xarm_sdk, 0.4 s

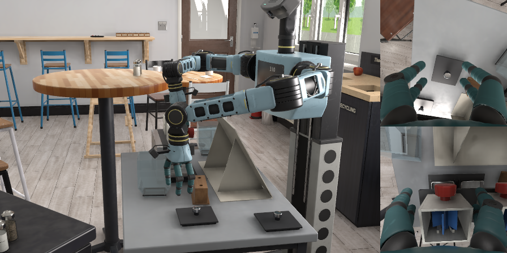R 396 -235 197, -13 6 -99, 17 98 4, 112, tips 19 -66 131, 19 66 131, -19 66 131, -19 -66 131. L 563 267 131, 0 1 -100, 7 -100 -1, 66, tips 18 41 131, 19 -41 131, -19 -42 131, -19 41 131. Base. Camera 925 1404 633, -32 -91 -26, -94 33 1
right.set_servo_cartesian([395.5, -235.3, 196.6, 177.6, -8.2, 170.6])
right.set_gripper_position(850)
right.move_thumb(18.7, -65.9, 131.3)
right.move_index(18.6, 66.5, 131.0)
right.move_middle(-18.6, 66.3, 131.1)
right.move_ring(-18.6, -66.1, 130.9)
left.set_servo_cartesian([562.9, 266.9, 131.3, -179.6, 0.2, 4.2])
left.set_gripper_position(505)
left.move_thumb(18.4, 41.3, 130.8)
left.move_index(18.6, -41.3, 131.0)
left.move_middle(-18.6, -41.5, 130.9)
left.move_ring(-18.6, 41.3, 130.8)
base.move(0.0, 0.0, 0.0)

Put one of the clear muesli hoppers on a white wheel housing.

right.set_servo_cartesian([398.6, -240.4, 246.0, 177.8, -7.7, 170.5])
right.move_thumb(18.7, -65.3, 131.1)
right.move_middle(-18.6, 66.0, 131.2)
right.move_ring(-18.6, -65.9, 131.0)
left.set_servo_cartesian([562.9, 266.9, 131.3, -179.7, 0.2, 4.2])
left.set_gripper_position(504)
left.move_thumb(18.4, 41.1, 130.8)
left.move_index(18.6, -41.0, 131.0)
left.move_middle(-18.6, -41.8, 131.0)
left.move_ring(-18.6, 41.9, 130.9)
